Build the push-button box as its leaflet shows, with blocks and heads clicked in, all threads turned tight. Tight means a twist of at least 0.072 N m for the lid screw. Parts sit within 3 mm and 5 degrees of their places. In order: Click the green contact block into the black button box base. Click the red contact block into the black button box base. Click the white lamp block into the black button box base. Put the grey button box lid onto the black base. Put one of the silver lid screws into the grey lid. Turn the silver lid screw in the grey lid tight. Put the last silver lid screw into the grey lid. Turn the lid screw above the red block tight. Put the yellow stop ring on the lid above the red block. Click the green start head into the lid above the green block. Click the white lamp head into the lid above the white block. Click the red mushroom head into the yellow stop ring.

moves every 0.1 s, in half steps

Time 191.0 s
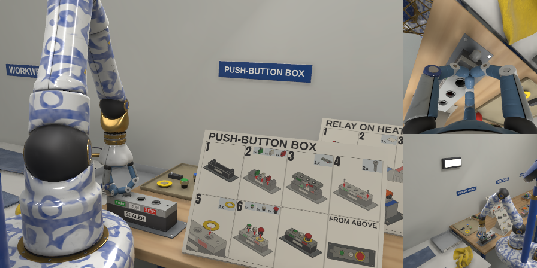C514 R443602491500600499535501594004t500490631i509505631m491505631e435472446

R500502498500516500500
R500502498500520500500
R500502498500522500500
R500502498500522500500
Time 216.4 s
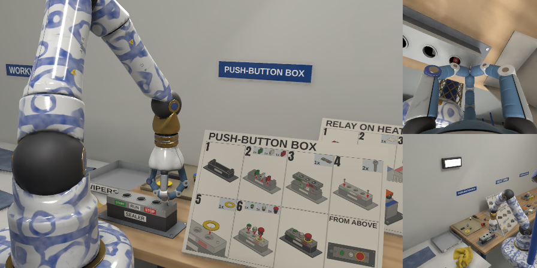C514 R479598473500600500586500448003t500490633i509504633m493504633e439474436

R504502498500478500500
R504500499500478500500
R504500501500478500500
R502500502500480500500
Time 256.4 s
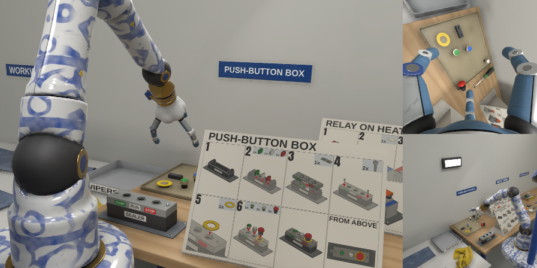C514 R482566528518579558593467516125t500431647i562535647m438536647e444470428

R478548533465490507500t500506500i490494500m510494500
R478552535463490507500t500505500i489494500m511494500
R478552535463490507500t500505500i489493500m511494500
R478552535463490507500t500506500i489494500m511494500
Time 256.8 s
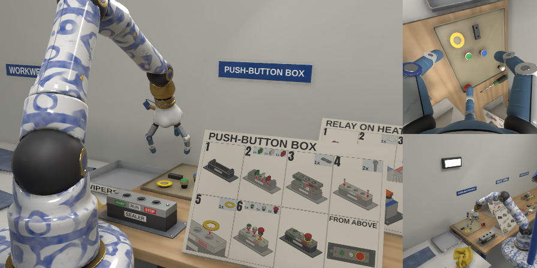C514 R477577535510593536593478530101t500438647i549528646m451528646e440480445

R478552535465488509500t500507500i489494500m511494500
R478554535465488509500t500508500i489494500m511494500
R478556535465490509500t500508500i490494500m510494500
R476564535465490509500t500509500i496497500m504497500
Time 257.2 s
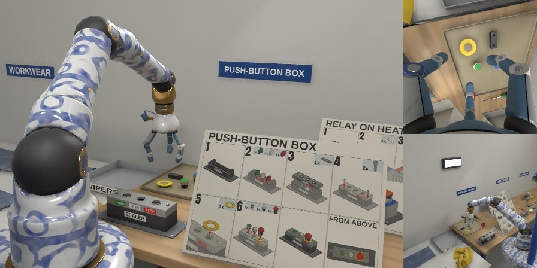C514 R472589542503599511591493541076t500447647i536521646m463521646e441497461

R481568529471492508500t500509500i496498500m504497500
R490568515484494504500t500511500
R495554507t500502500i495497500m505497500
R498526502500500500500t500514497i480488494m520489494
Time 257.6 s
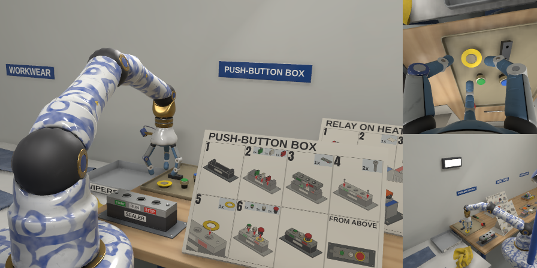C514 R470602544500600500589500545063t500457647i533519646m467519646e445514471

R500506500t500503500i500499500m501500500
Rt500503501i505503501m496503501
hold
Rt500499500
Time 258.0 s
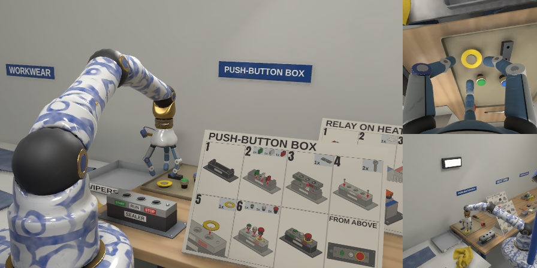C514 R470602544500600500590500544060t500461647i533519647m468519647e445514471

R500500500m498501500
R501516504
R501536508500498502500
R501548508
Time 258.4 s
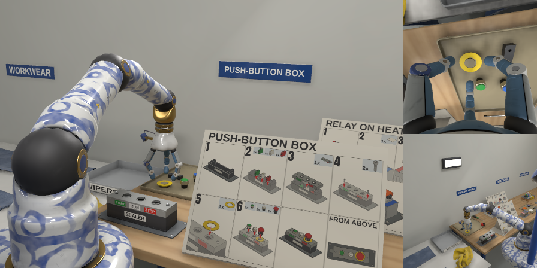C514 R470607545500600500589501545062t500461646i534520647m466520647e445517472

R501548504
R500532500500500500500
hold
R500500500
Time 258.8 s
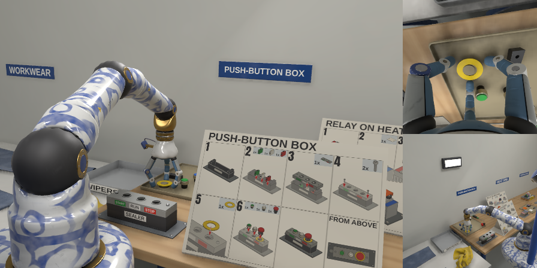C514 R470612545499600499589501545063t500461646i534520647m466520647e446521474

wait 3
Rt500504500i496498500m504498500
Rm504497500
Rt500504500i496497500m504497500
Rt500504500i496497500m504497500
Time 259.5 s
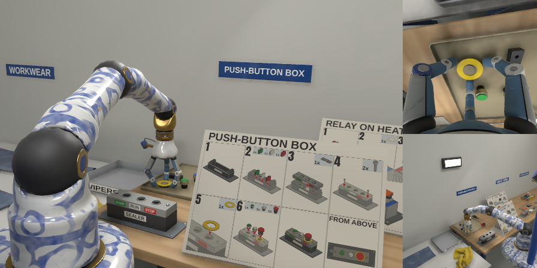C514 R470612546499600500589501545055t500464646i530518647m470517647e446521474

Rt500504500i496497500m504498500
Rt500504500i496498500m504498500
Rt500504500i498500500m504498500
Rt500502500i496498499m504498499
